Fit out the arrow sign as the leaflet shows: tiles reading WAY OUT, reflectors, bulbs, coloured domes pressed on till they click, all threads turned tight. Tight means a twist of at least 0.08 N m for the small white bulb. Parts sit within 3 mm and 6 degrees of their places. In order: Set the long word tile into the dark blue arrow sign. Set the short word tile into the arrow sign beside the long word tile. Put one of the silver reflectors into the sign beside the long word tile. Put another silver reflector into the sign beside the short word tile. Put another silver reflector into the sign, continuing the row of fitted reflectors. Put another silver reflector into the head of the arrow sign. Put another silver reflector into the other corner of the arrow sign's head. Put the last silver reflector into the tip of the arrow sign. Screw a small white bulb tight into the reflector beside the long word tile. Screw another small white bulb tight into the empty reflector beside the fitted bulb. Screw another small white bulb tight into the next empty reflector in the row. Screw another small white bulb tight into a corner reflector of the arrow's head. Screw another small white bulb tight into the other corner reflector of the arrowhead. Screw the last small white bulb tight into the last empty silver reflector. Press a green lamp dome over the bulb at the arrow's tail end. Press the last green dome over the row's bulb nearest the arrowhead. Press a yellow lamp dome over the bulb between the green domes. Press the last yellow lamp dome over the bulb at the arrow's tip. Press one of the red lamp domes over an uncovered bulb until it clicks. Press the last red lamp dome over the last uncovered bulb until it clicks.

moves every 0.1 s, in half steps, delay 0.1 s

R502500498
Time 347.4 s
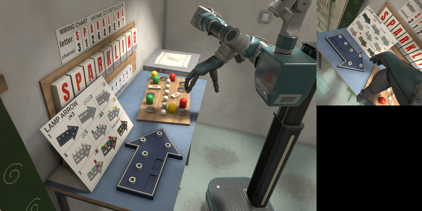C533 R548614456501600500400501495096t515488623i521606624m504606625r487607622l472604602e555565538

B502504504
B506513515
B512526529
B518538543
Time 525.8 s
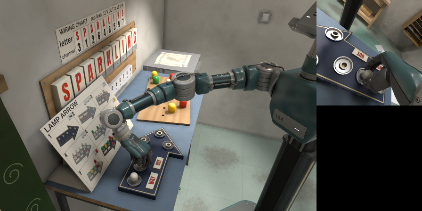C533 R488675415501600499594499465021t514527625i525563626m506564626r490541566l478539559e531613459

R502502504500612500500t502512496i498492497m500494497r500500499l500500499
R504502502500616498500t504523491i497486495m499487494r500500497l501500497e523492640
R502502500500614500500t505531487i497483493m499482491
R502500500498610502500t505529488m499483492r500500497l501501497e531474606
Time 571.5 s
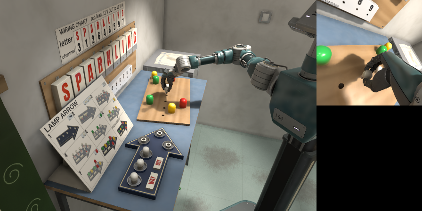C533 R520672561500600500438500578019t515529624i524563625m506563625r491541557l479541552e617612551

R477474418500440500500e500500500
R472488404500436500500e492500501
R473496400500434500500r500501499e482498501
R473500398500434500500e472496500
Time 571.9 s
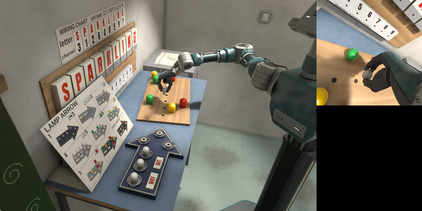C533 R515667544500600500410500544019t515529624i524563625m506563625r490542557l478541551e618611551

R473500398500434502500
R473502398500434502500
R473502400500434500500
R473502400500434500500e442494496
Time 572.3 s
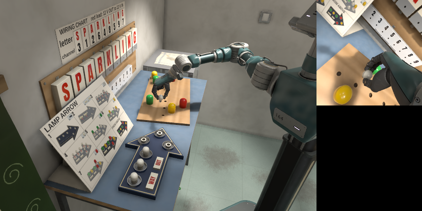C533 R509666524500600500400500497019t515529624i524563625m506563625r490542556l478542551e612609551

R473500398500434500500e438496494
R473500398500434500500e429496489
R473500398500434500500e423492485
R473500398500434500500e417492478
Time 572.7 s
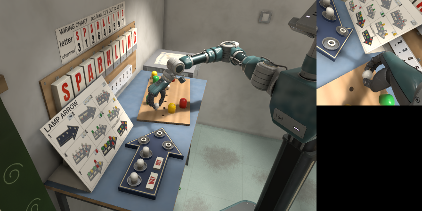C533 R504667503500600500413500451019t515529624i524563625m506563625r490542556l478542551e599608550

R473500400500434500500e412488472
R473500400500434500500e406484464
R473500398500434500500
R475500398500434502500
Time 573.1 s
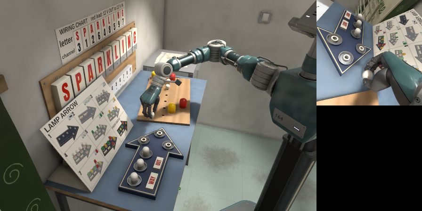C533 R498667483501600500446500416019t515529624i524563625m506563625r490542556l478542551e580605544

R475502400500434502500
R476504404500434500500
R478506410500432500500
R485512429500434502500
